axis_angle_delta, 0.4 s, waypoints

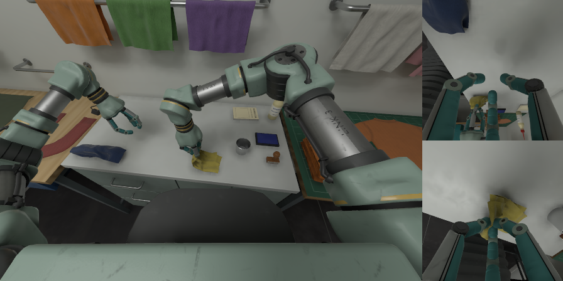R 418 65 490, -2 -14 -99, -9 -99 14, 0, tips 0 -11 147, 6 4 146, -5 4 146. L 525 334 528, -4 -38 -92, 91 37 -19, 32, tips 0 24 147, 21 -12 147, -21 -12 147. Base. Head 0 52. Camera 102 3 973, 62 0 -79, 0 -100 0

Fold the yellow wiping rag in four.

right position: -0.2 -0.7 -0.4; rotation: 0.85 -0.36 -0.39 1.2; gripper: 1.1; thumb: 0.0 1.7 -1.0; index: -2.0 -1.3 -1.5; middle: 2.0 -1.2 -1.5
left position: 0.0 0.0 0.0; rotation: 0.40 0.02 0.91 0.1; gripper: 3.2; thumb: 0.0 0.0 0.0; index: 0.0 0.1 0.0; middle: 0.0 0.1 0.0
base: 0.0 0.0 0.0
